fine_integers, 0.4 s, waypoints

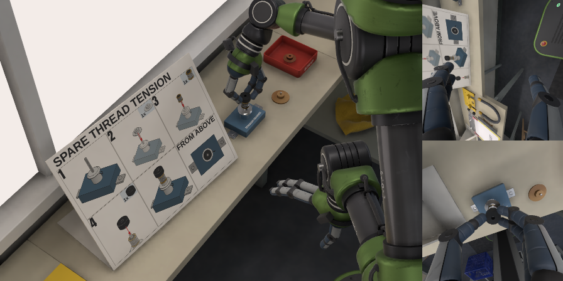R 551 -67 100, -2 -2 -100, -23 -97 2, 18, tips 0 -19 145, 12 16 146, -12 16 146. L 200 185 188, 57 0 -82, -82 0 -57, 126, tips 0 75 145, 12 -74 147, -12 -74 147. Base. Camera -194 878 1349, 44 -48 -76, -76 -65 -2
55142,-6726,9979,31029,-3562,-208,1751,0,-1865,14457,1151,1581,14642,-1152,1610,14571,20004,18471,18772,-18751,18745,-5910,12610,0,7518,14543,1151,-7408,14653,-1152,-7408,14653,0,0,0

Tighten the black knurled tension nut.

55158,-6705,10106,28830,-12323,-17,2100,0,-2114,14463,1151,1803,14655,-1151,1842,14602,20034,18467,18763,-18737,18733,-5917,12610,0,7519,14543,1151,-7410,14652,-1151,-7410,14652,-15,0,-3
